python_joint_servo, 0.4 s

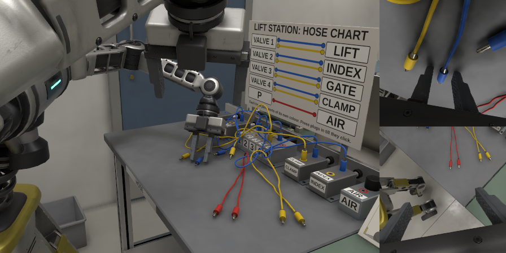R joints 134 68 -100 111 133 -85 -24, 358 -206 318, 10 51 -85, 96 -28 -5, 100. L joints 89 54 -106 89 120 -73 -93, 429 225 16, -23 -42 -87, 88 -48 0, 30. Torso joints 387. Base. Camera 287 -673 431, 12 94 -33, 99 -12 0
right.servo_j([2.344, 1.194, -1.753, 1.941, 2.329, -1.486, -0.412])
right.gripper.move(0.100)
left.servo_j([1.558, 0.947, -1.857, 1.545, 2.101, -1.266, -1.631])
left.gripper.move(0.030)
torso.move(0.387)
base.move(0.000, 0.000, 0.000)

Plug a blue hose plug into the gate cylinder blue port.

left.gripper.move(0.000)
